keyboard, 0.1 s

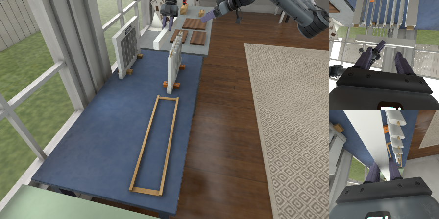R 14 429 1151, -15 86 -49, 96 0 -29, 28. L 214 332 1043, -71 58 40, -49 0 -87, 66. Base. Camera 767, 0 68 73, 100 0 0

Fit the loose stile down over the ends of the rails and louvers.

R> d4 f1 w4 q1 x28
